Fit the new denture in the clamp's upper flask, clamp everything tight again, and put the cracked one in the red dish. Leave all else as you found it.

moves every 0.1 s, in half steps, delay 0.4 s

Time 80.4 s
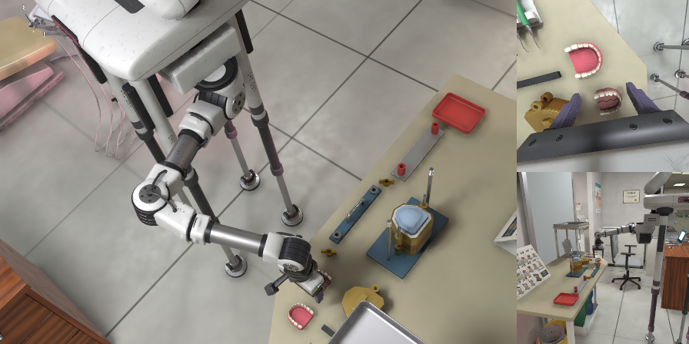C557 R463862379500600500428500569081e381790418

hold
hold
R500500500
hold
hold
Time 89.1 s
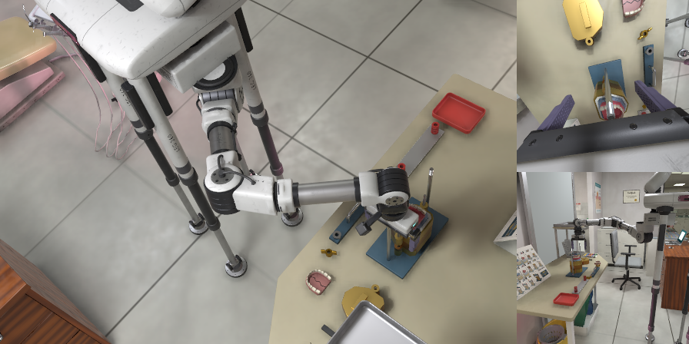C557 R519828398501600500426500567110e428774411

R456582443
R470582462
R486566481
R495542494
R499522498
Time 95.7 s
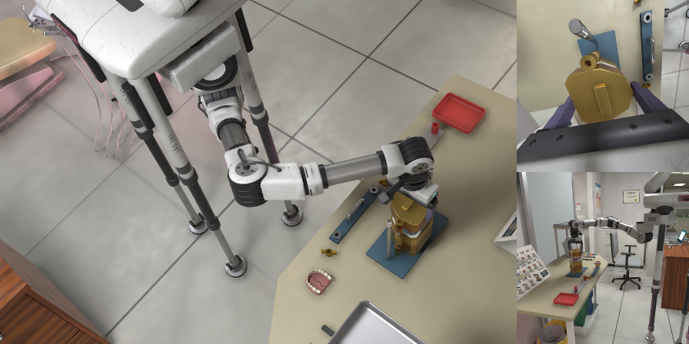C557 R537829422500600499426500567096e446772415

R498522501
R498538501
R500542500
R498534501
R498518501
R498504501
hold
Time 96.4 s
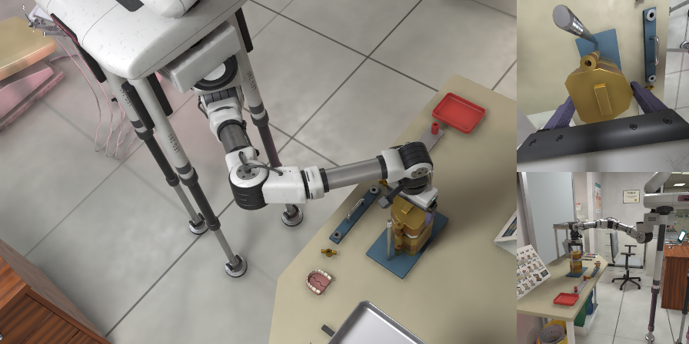C557 R537837422500600499426500567096e446776414

hold
R500504500500500500514
hold
hold
hold
hold
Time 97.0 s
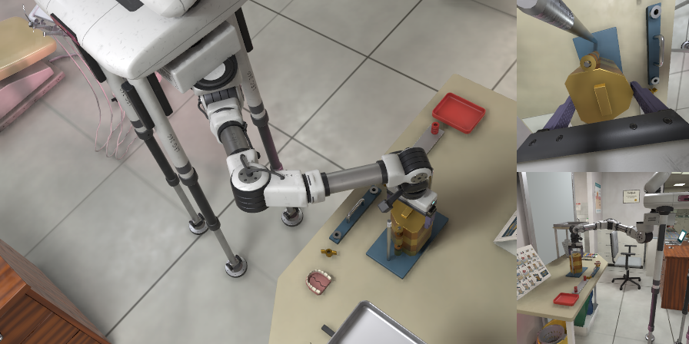C557 R537840422500600500426500567096e447777414

hold
R497494500
R500484500
R498468501
R496452508
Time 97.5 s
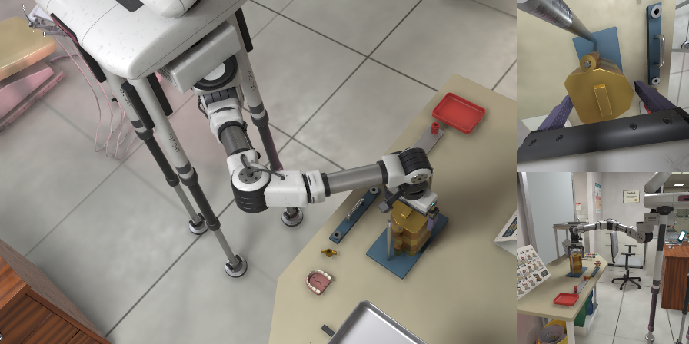C557 R537840422500600500426500567110e447778414

R484446529500500500460
R471452558500500500460
R465466585500500500460
R470480604500500500463
R483494612
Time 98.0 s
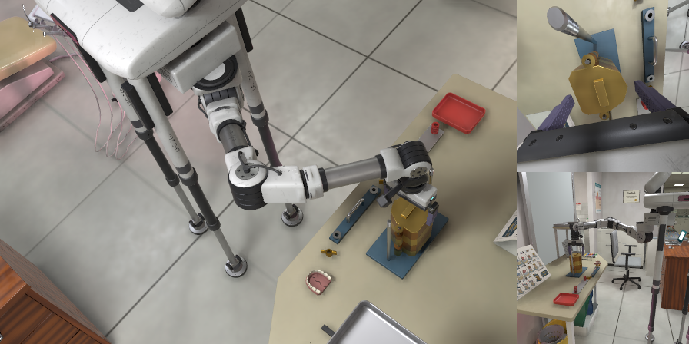C557 R535831424500600499426500567110e445773414

R498506616
R514518614
R528528609
R538536603
R548542596
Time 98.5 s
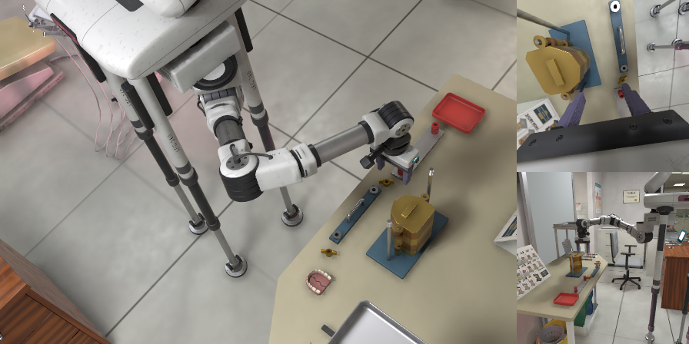C557 R529827450500600499426501567066e445767416

R556546590
R563550583
R568554576
R571556570
R563548556
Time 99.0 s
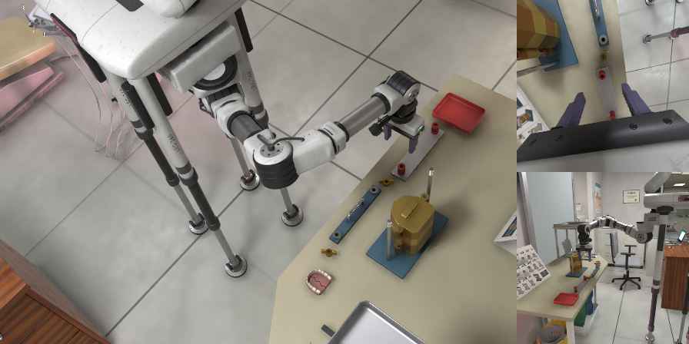C557 R539836477500600499426500567066e466770424

R548536539
R531522522
R517510510
R507504502
R503502500
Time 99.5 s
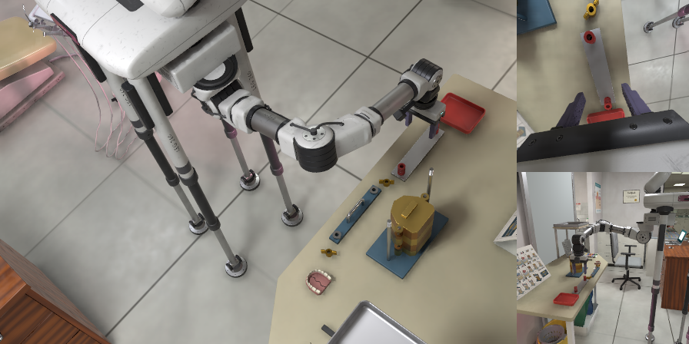C557 R555849493499600499426500567066e486778438

hold
hold
hold
hold
R495516494
R490538490500498500500
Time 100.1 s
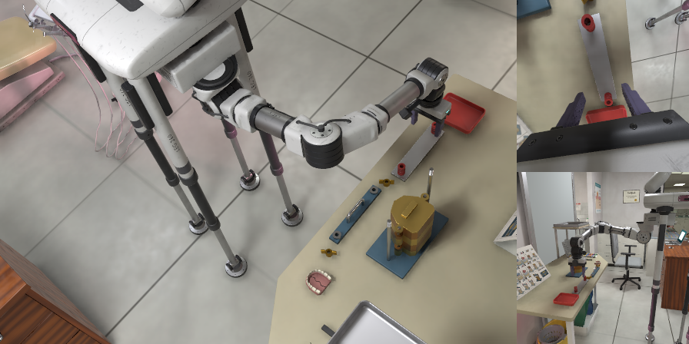C557 R558851495500600499426500567066e488779439

R481568481
R476586478
R479582481
R486566488
R494544495500498500500
R499526498
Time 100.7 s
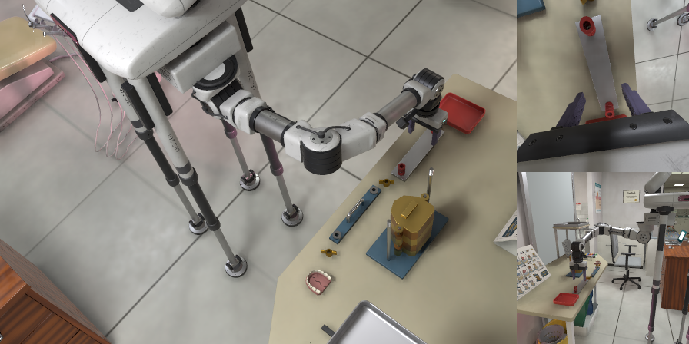C557 R555863491500600499425500567066e486785436

hold
R500504500
R500500500
R500500500500500500470
hold
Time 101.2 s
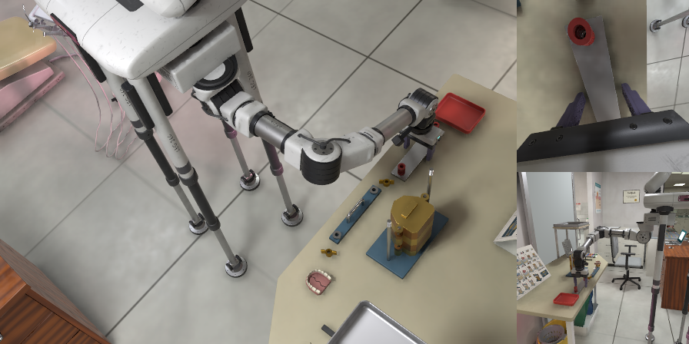C557 R553874490500600500425500566066e485790435

hold
hold
hold
hold
hold
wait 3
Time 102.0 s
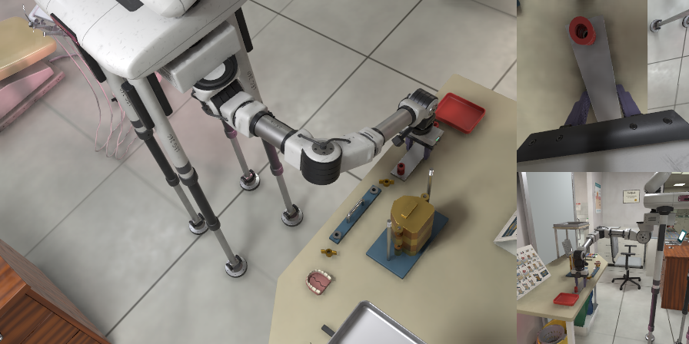C557 R553874490500600500425500566047e485790435

R500496500
R500490500
R498472494
R496452488
R495436479
R494430472
R492428469501502502500
R494428468
R492430466
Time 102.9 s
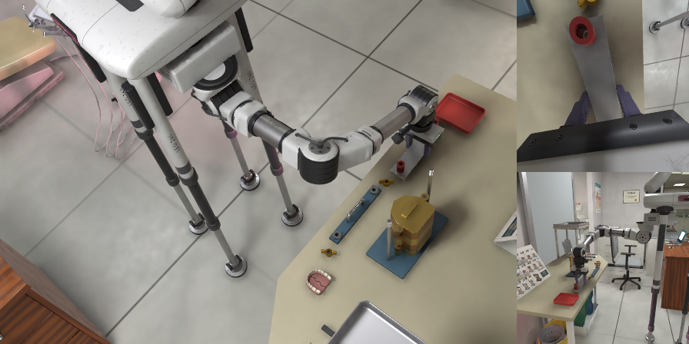C557 R552865487500600499425501566047e483785433

R491432464
R491432464
R491432464
R492434462
R490434460
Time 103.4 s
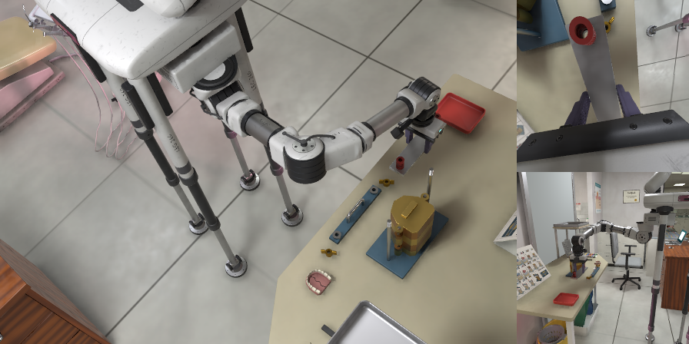C557 R550847479500600500425500566047e476776429

R490434460
R489436458
R490438455
R489440454
R486442451
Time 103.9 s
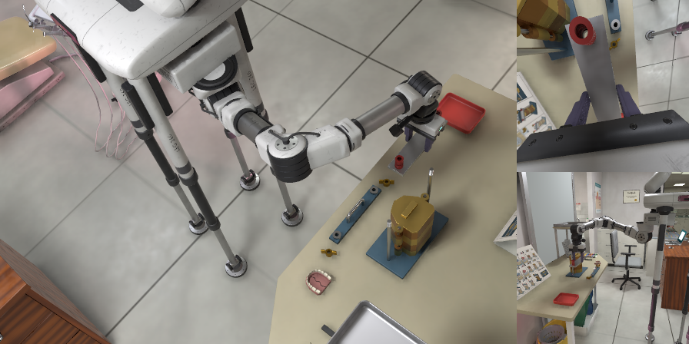C557 R548830469500600500425500566047e468768426

R487444448
R486448443
R485452442
R484460437500502500500
R483468433
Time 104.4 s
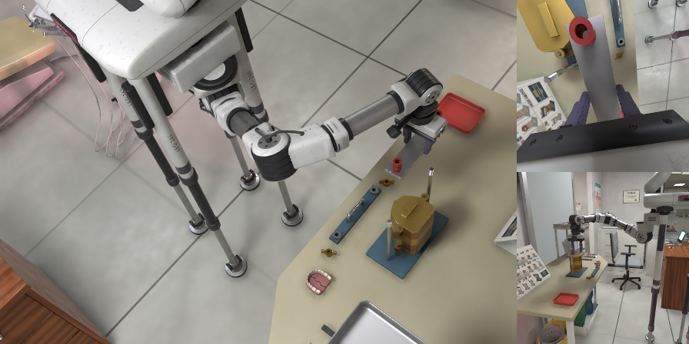C557 R544815456500600500425500566047e460762424

R482478429
R482490429
R481502430
R483512433
R485516446
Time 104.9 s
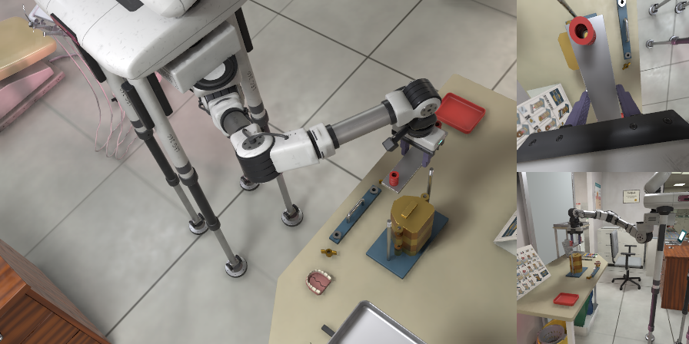C557 R540806439500600500426500567047e453760421

R489514461
R493508478
R497504490
R499502496
hold
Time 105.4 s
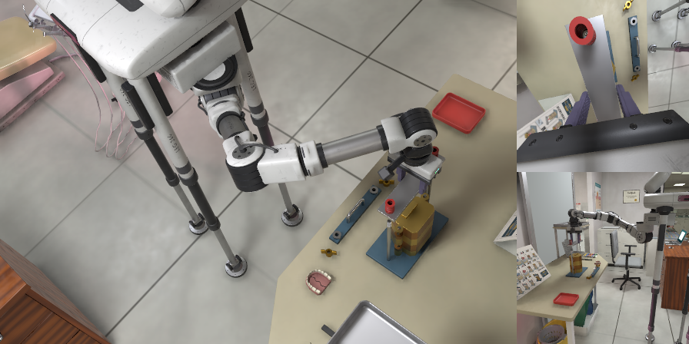C557 R537809424500600500426500567047e447763418

hold
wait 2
R500506500
R501516502
R498520501
R498516501499500498500
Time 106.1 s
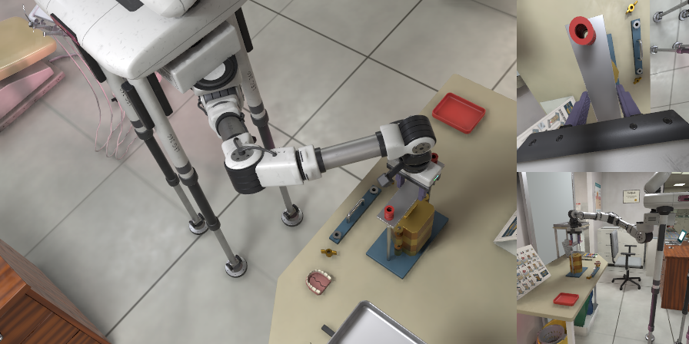C557 R536810422500600500426500567047e447764418

R500508500
R500502500
hold
hold
R500512500
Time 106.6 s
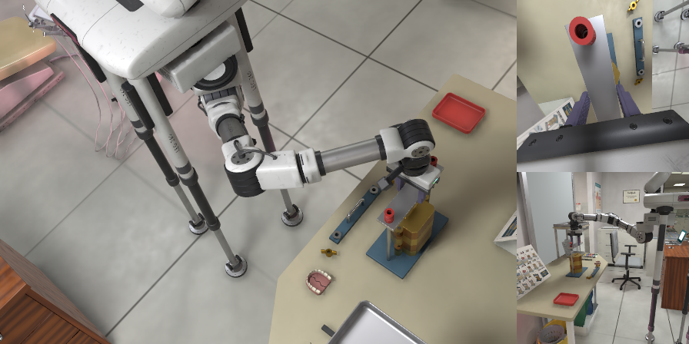C557 R536814422500600500426501567047e446766417

R500524500
R498528501
R498518501
R500508500
hold
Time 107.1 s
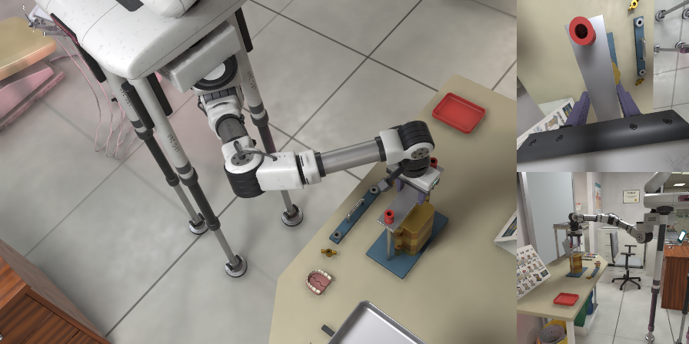C557 R536817422500600500426501567047e446767416

hold
hold
R500500503
R498500504
hold
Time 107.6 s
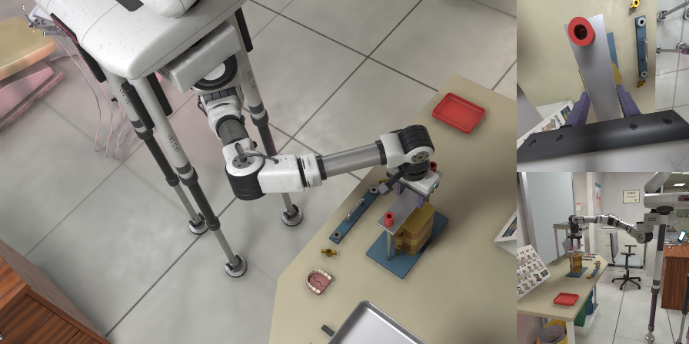C557 R536820422500600499426501567047e446768416

hold
R501502502
R504502499
hold
R502500499
R498496501
